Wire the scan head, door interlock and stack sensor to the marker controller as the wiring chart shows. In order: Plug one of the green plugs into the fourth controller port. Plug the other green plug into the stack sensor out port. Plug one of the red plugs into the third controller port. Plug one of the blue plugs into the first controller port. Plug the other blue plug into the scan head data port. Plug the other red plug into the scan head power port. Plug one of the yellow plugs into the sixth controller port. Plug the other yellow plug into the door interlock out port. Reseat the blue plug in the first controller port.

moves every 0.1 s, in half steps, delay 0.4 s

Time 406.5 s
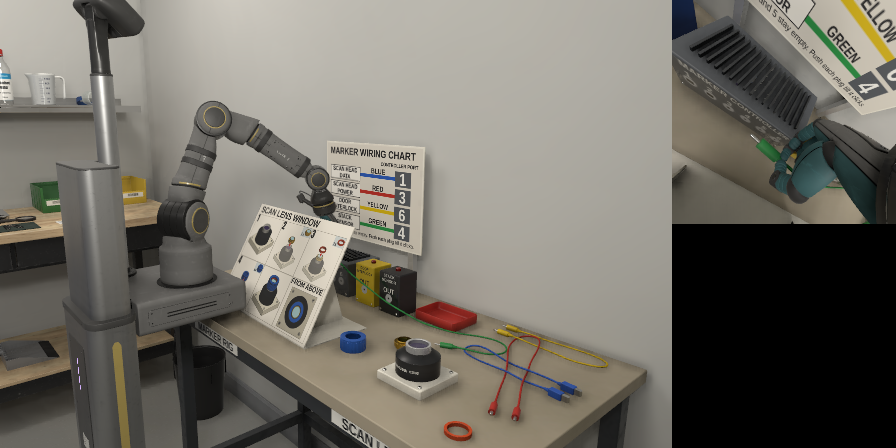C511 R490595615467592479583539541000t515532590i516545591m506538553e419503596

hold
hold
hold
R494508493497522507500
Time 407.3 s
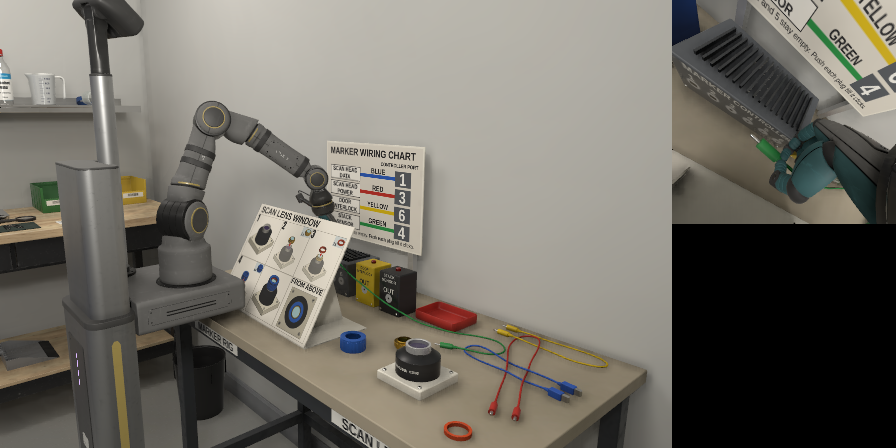C511 R489595616467592479583539541000t515532590i516545591m506538553e418503597

R467568521500580509500
R468568528502582505500
R469562530503582503500
R473548527506584502500
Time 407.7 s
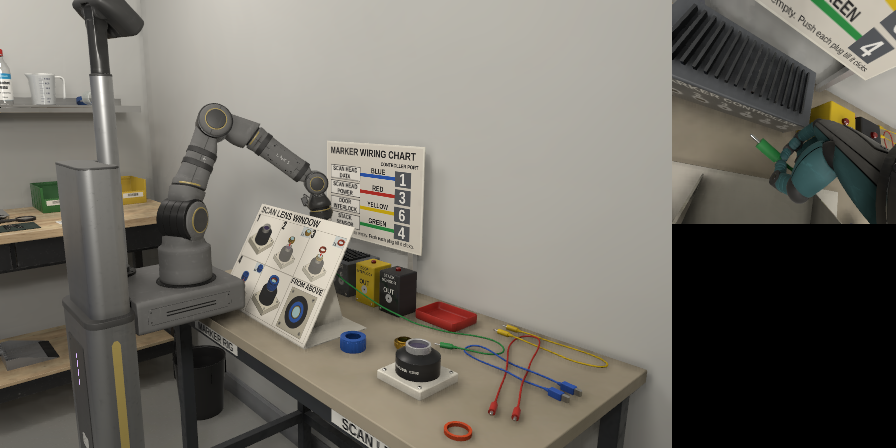C511 R485600615454588491588547511000t515532590i516545591m506538553e418505601

R476538525507586503500e484522541
R480530522509586504500
R483530519509584504500
R488532517508568501500
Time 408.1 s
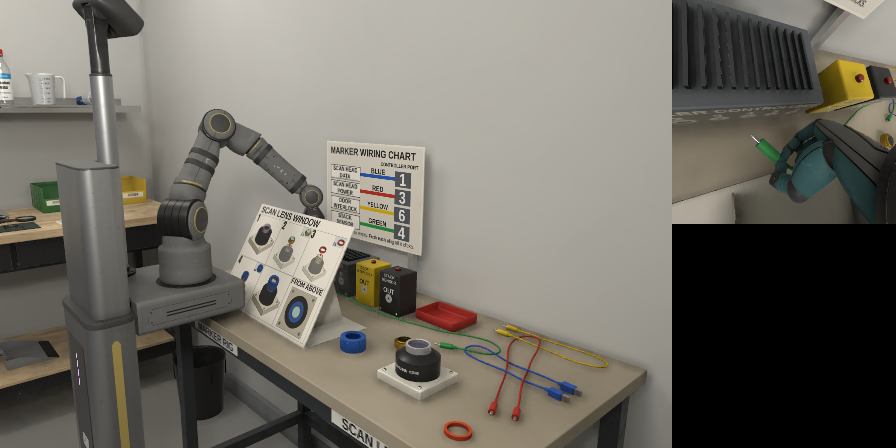C511 R480610620451586513582550473000t515532590i516545591m506538553e418509609

R494536513506548501500
R499532508504528500500
R501522503502516501500
R502512501
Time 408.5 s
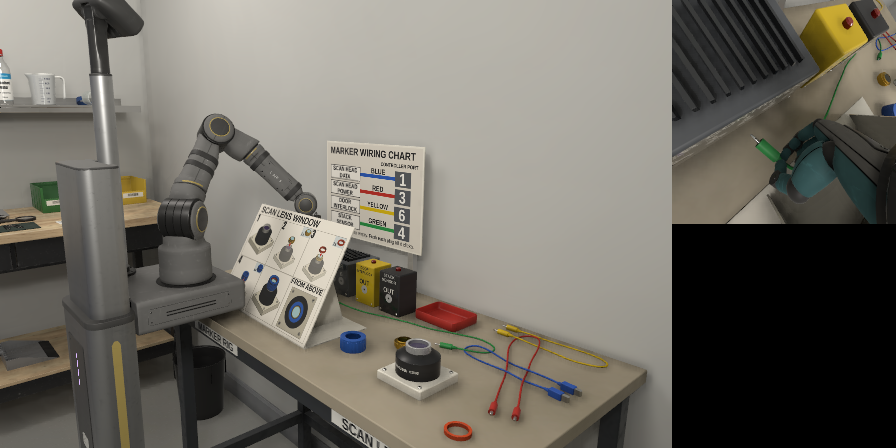C511 R477615624460585535564553445000t515532590i516545591m506538553e416512615

hold
hold
hold
hold
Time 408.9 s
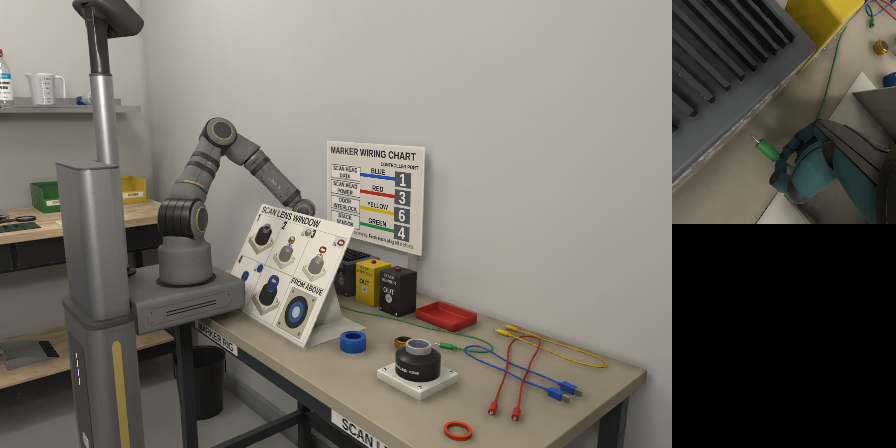C511 R476620626468584545551555434000t515532590i516544591m506538553e417515618

R504498502
R507496503
R513496506
R515496506
R514498508
R514498508
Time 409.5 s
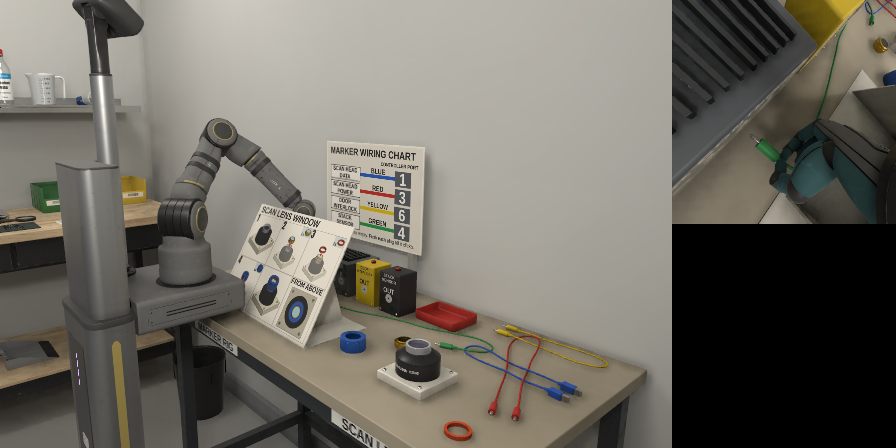C511 R476621626469583545550555433000t515532590i516544591m506538553e417515618

R513498510
R513500510
R511500509
R509500508
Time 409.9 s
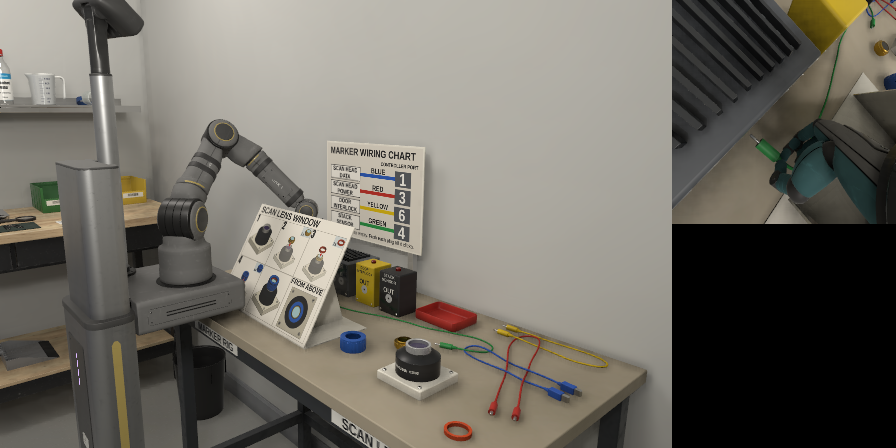C511 R478620627469583545550555433000t515532590i516544591m506538553e418516619

hold
hold
R504500502
hold
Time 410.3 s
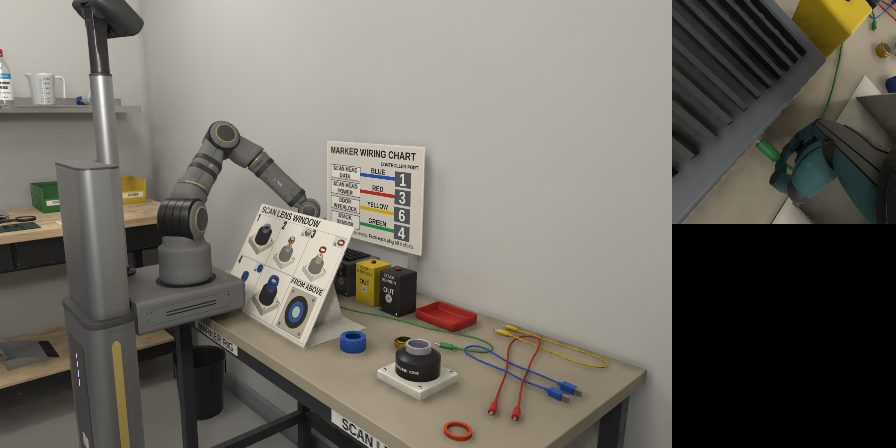C511 R480620628469583545550555433000t515532590i516545591m506538553e419517619

hold
R506500502
R508500506
R511500509
R515500511
R518498514
R518498514
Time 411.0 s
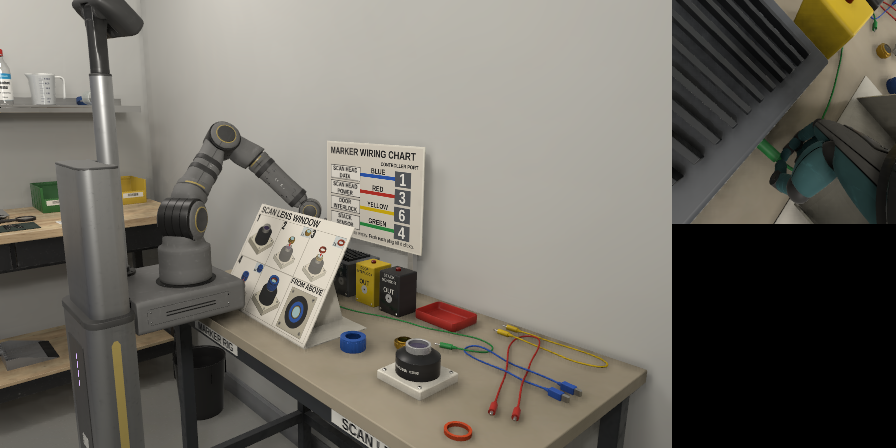C511 R481620629469583545550555433000t515532590i516545591m506538553e419517620

hold
R508500506
R503500503
R500500500
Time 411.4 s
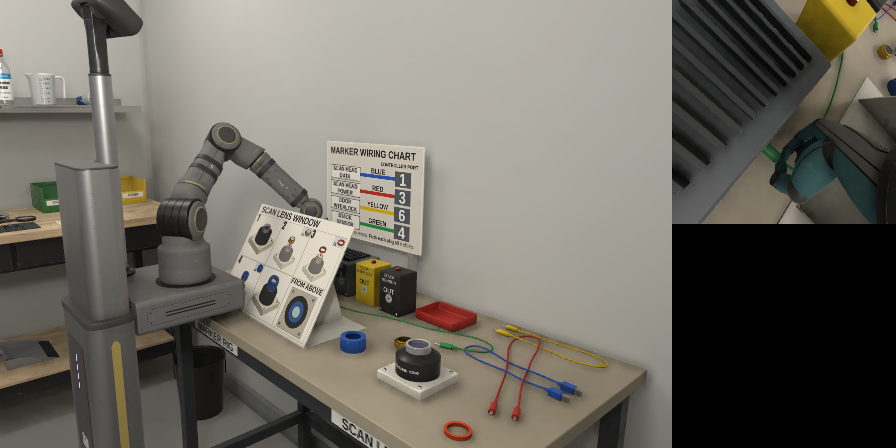C511 R482620630469583545550555433000t514532590i516545591m506538553e420518620

R495500496
R493500495
hold
hold
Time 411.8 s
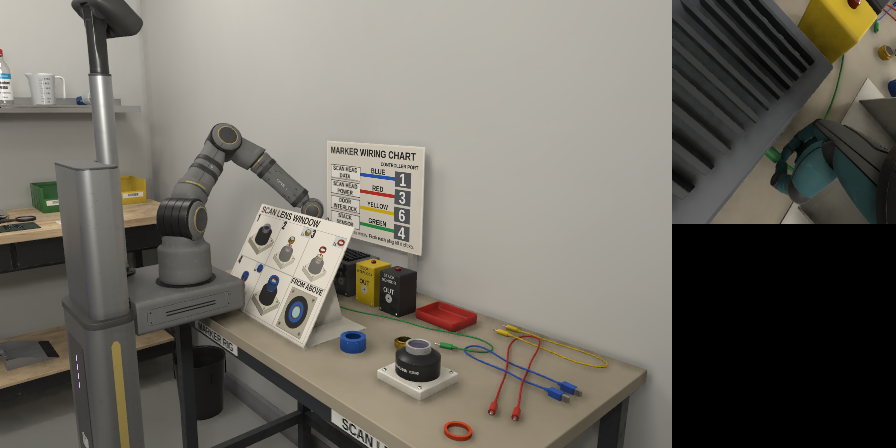C511 R482620630469583546550555433000t514533590i516545591m506538553e420518621

Rt503520487i504482486
hold
hold
R504500502
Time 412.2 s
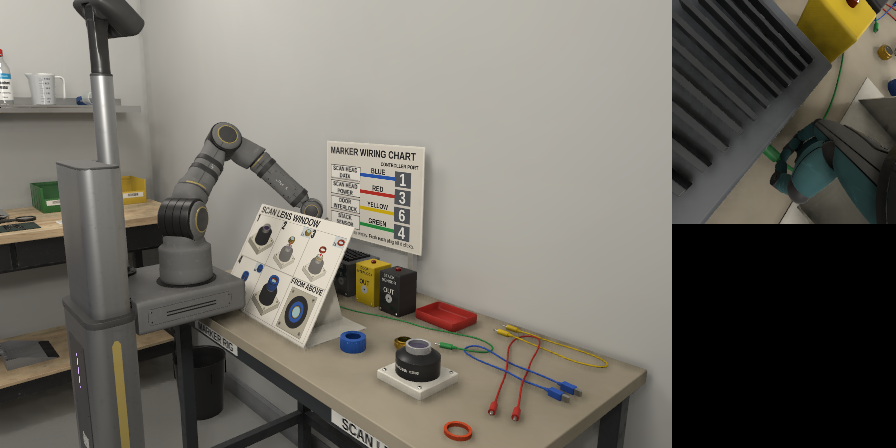C511 R482620630469583546550555433000t514533590i516544591m506538553e420518620

R509500508
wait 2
R503500503
R498500499
hold
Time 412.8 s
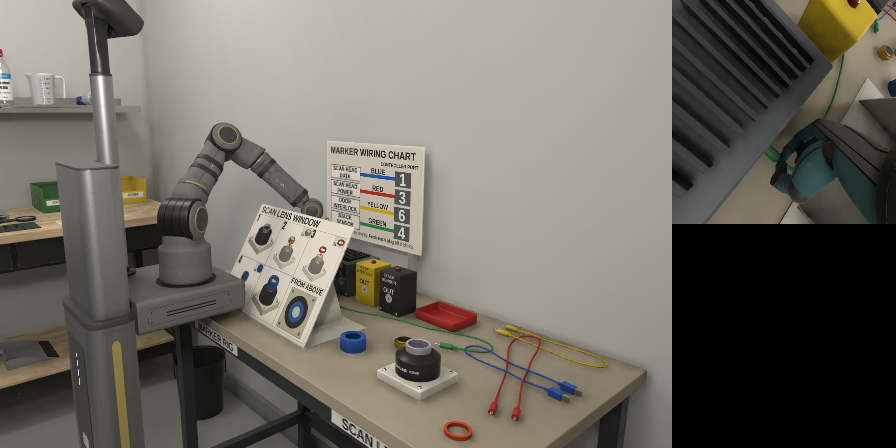C511 R482620630469583545550555433000t514533590i516545592m506538553e420518620

hold
hold
hold
Rt504517488i504483487
